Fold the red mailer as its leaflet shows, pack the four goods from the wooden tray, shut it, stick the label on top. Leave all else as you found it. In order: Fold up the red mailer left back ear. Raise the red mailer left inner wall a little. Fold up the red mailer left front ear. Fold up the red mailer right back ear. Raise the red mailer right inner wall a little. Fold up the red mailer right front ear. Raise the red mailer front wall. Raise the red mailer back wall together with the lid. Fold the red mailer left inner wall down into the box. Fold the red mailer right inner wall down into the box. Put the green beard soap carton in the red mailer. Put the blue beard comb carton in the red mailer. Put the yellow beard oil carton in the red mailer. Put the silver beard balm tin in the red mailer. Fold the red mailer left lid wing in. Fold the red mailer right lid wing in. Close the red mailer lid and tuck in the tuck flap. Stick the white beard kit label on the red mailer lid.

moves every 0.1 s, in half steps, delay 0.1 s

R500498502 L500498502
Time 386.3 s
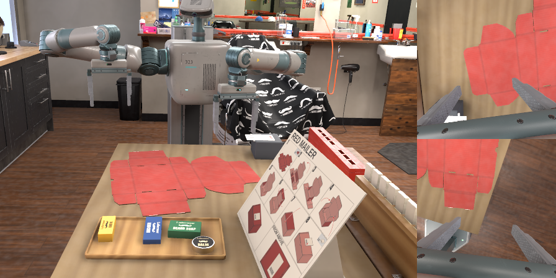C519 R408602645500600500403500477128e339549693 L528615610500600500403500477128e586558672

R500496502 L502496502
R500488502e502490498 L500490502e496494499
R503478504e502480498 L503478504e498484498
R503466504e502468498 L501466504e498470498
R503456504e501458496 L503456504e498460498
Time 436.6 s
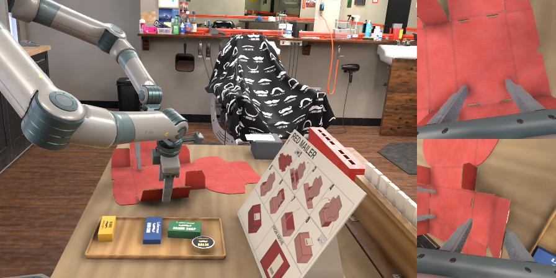C519 R472641541488589544523546414071e426562449 L455651606507596474404500474095e403541678

R495454525489500496500
R494452530483500495500
R493454536478500494500
R491460538475500495500
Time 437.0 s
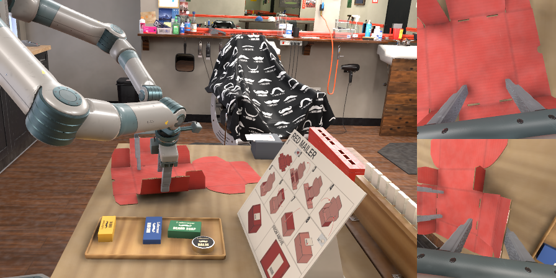C519 R470634545489591541524542413070e429559450 L455651606507596474404500474095e403541678

R490466543472500493500
R490470545474500493500
R487472539474500493500
R482466503470500492500
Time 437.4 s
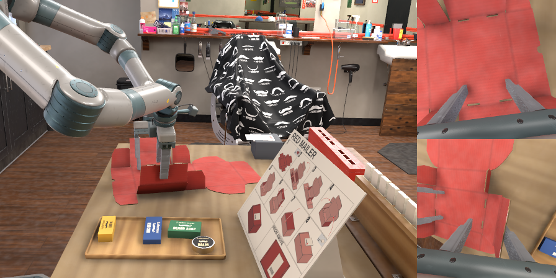C519 R469628551493596527525528407071e436557458 L455651606507596474404500474095e403541678

R474462460466500491500
R463472414472500493500
R445494387
R418520396e453492405
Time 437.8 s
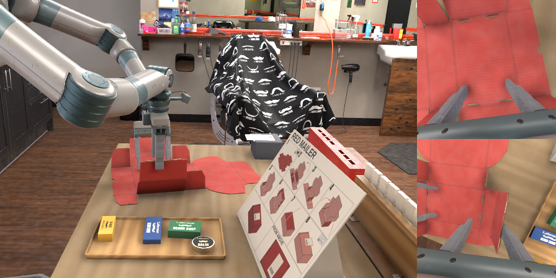C519 R465622548498599510526510404070e439554461 L455651606507596473404500474095e403541678

R396546427498500500500e448510423
R396576480
R415600523
R446606545
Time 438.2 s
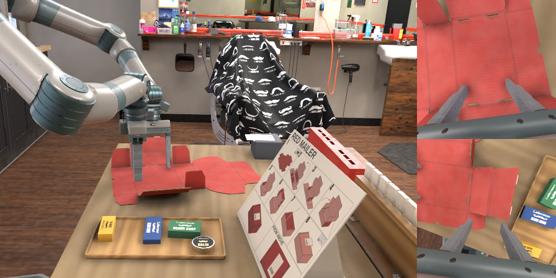C519 R450628534499600507526507404070e431554448 L455651606507596474404500474095e403542678

R472596546
R490564531
R497532515
hold
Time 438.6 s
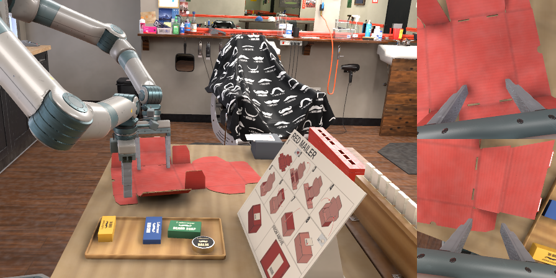C519 R443644541498600507526507404070e428564454 L455651606507596474404500474095e403542678

hold
hold
R500520502
R501538504
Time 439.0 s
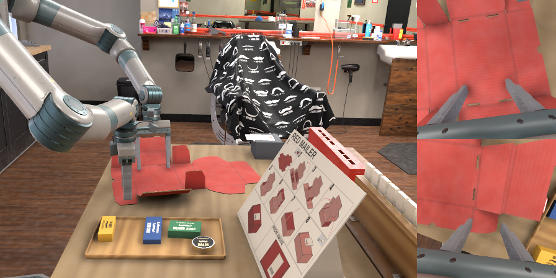C519 R443645542498600507526507404070e428565455 L455651606507596474404500474095e403542678

R499544506
R498534511
R495520515
R496508519
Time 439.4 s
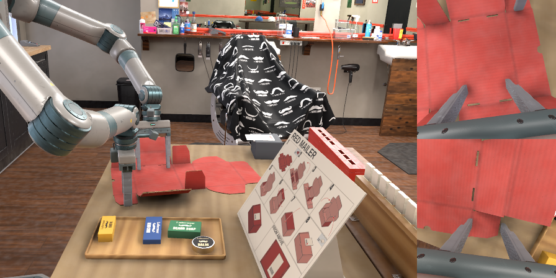C519 R443651543498600507526507404070e427568456 L455651606507596474404500474095e403542678

R495504517
hold
R496496513
R496486513
